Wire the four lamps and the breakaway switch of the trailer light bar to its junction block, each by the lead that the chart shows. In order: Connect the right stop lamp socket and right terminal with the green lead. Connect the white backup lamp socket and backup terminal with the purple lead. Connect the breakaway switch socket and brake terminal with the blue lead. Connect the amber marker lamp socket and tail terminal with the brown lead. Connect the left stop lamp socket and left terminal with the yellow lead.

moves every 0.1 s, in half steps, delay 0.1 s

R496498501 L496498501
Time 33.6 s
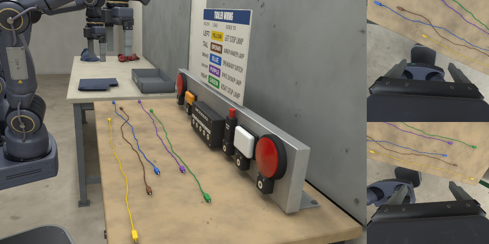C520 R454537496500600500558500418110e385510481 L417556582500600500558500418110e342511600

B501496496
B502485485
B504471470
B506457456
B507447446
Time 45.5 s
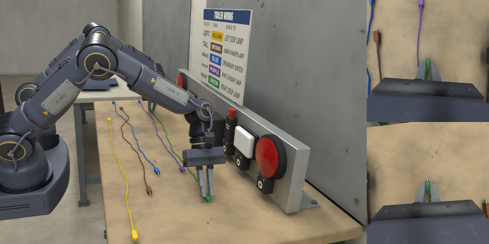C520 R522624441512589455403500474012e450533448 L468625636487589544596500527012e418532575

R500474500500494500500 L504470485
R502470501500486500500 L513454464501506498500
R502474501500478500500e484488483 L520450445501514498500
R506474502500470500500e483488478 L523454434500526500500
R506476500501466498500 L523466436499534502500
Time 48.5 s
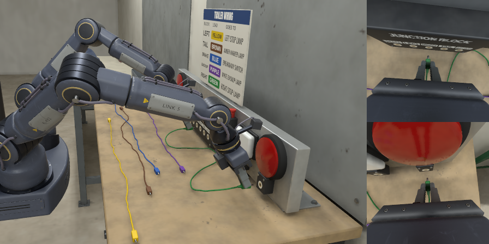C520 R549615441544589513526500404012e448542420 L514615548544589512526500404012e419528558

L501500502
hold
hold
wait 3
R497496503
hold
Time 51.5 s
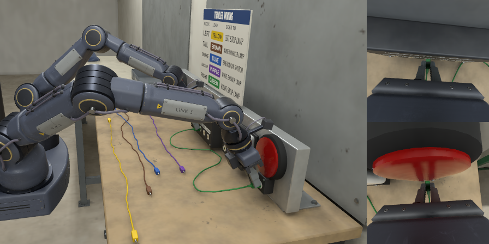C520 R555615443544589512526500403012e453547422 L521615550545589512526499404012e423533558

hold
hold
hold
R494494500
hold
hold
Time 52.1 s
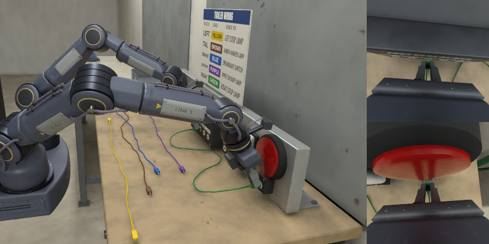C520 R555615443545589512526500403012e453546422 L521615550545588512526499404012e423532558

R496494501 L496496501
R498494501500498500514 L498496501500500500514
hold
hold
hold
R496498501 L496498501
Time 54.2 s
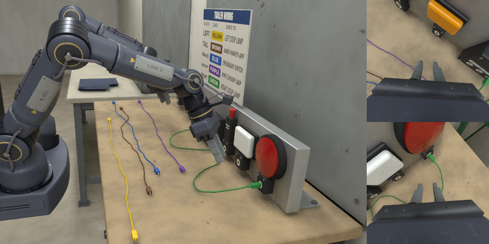C520 R531603456544588484465500406026e437523438 L485603601529589536578500437026e398517571

R466502532499534502500e507498527 L449504596500462500500
R465504534500534500500 L450504594500462500500
R465504534500536500500 L452504594500460500500
R465506534500536500500 L452506594502460501500
R467508534500536500500 L449508596502460501500
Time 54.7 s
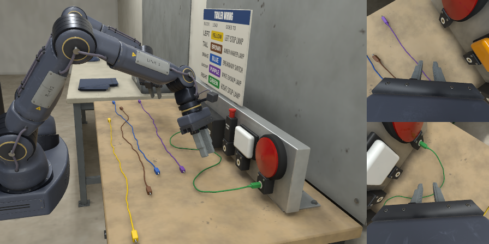C520 R522604465536589471437500422026e438522446 L473604626515589543595499469026e399518576

R468508532500534500500 L450510592500462500500
R468508532500534500500 L450510592500462500500
R466512532500534500500 L452510592500460500500
R466514532500534500500 L453514590500460500500
R468514530500532500500 L453516590500464500500
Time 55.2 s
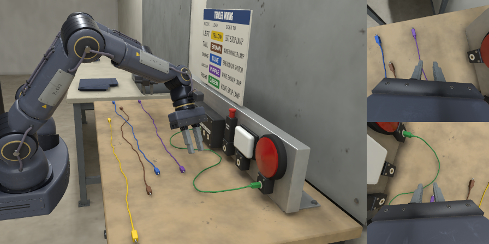C520 R514607474526588461416500445026e441524455 L461608651498589546600500504026e404524583

R470516531500532500500 L451518590502468501500
R470520531500526500500 L456520579502478501500
R471524529502518501500 L465520565500488500500
R475522522502510501500 L474516547
R483516514 L483510528
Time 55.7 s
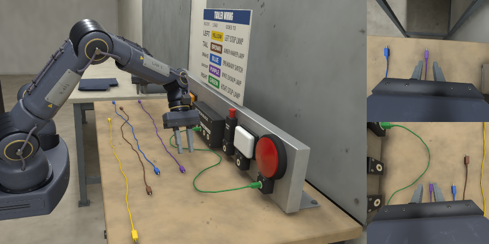C520 R507612482516589457406500466026e443526462 L451613672488589544597500525026e408532592

R490510505 L490504512
R496502501500500500500
L499498498
hold
hold
hold
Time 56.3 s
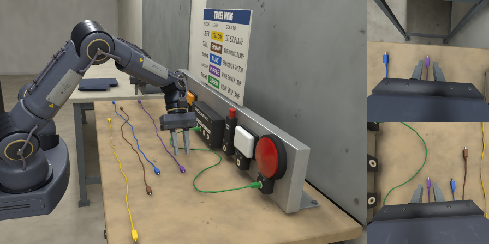C520 R505614484516589456406500467026e443526463 L449614674489589544597500524026e408533593

R499500498 L499496496
R499500496
L501498496
hold
L499498498
hold
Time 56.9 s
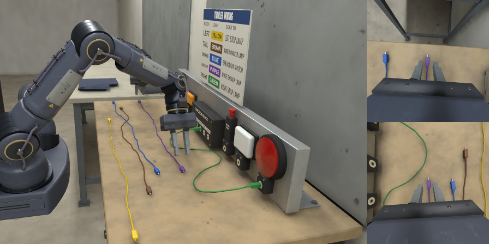C520 R505614483516589456406500467026e443526463 L450614674489589544597500524026e408533593

R499504496 L498502499502498501500
R500514492500502500500 L499512504
R501524490500506500500 L498522506500496500500
R500532492500508500500 L496528507
R500534494500506500500e518518501 L497530503501496498500
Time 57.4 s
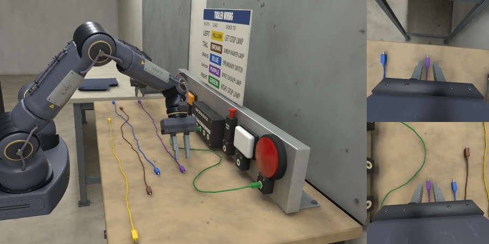C520 R506618482514589456405500470026e445528464 L449619675488589544596500527026e410535594

R498530493 L498528501
R497524495 L498522499500498500500
R499516498 L498516499
R498510499 L499510498
R499504498
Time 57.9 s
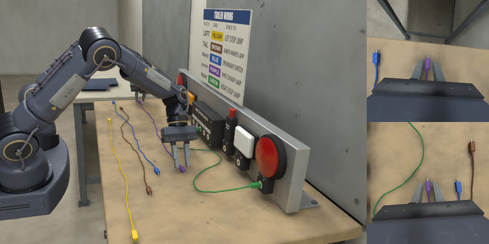C520 R506624481513589455404500471026e447530464 L449625676487589544596500528026e412538595

hold
R499500498
R498500499500502500474 L498498499500500500474
hold
hold
R499498498
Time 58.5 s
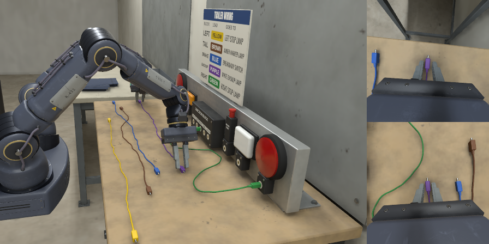C520 R506625481513588455404500472012e447531464 L449625676487589544596500528013e412538596

hold
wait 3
R500488500 L503484490
R502476501500498500500 L508470479
R504466499500492500500 L518458459
R507466498500484500500 L526456441500502500500
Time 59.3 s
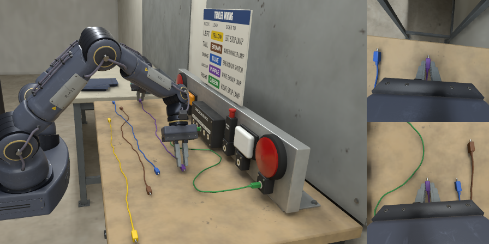C520 R506622482513588455404500471012e446529464 L451621673487589544596500528012e411535593

R511468497501476498500 L536458421500508500500
R511474497502472501500 L541462408500516500500
R511474497502470501500 L546470401500526500500
R512478495500468500500 L546476401500534500500
R516478494501468498500 L545482403500536500500
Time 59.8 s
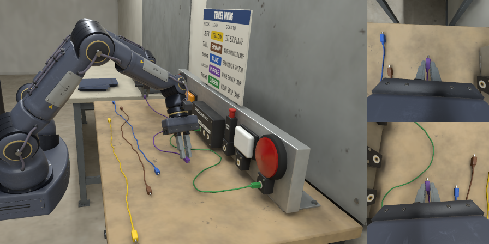C520 R509614481523589460414500450012e442525459 L461612652494589546599500514012e407525580

R516480494500468500500 L544484400500538500500e477472470
R516480494500470500500 L544486400500538500500
R519482493500470500500 L544488400500538500500
R520484489500468500500 L544490398500538500500
R519488491500468500500 L542492400500538500500
